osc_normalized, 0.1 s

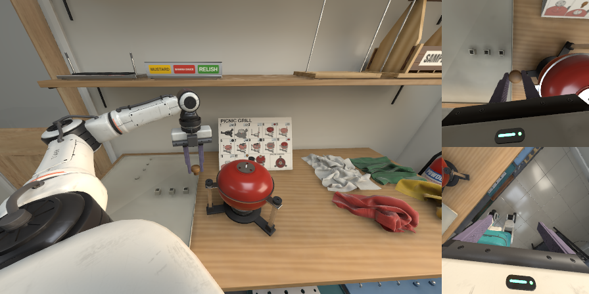R 336 -161 1258, 0 0 -100, 0 -100 0, 128. L 344 478 1031, 0 0 -100, 89 -46 0, 34. Base. Head 50 30. Camera 128 70 1388, 56 66 -50, 77 -64 0

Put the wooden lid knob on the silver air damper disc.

[0.000, 0.000, 0.000, 0.000, 0.000, 0.000, -1.00, 0.094, -0.091, 0.081, -0.004, -0.012, 0.032, 0.64, 0.000, 0.000, 0.000, 0.000, 0.000]
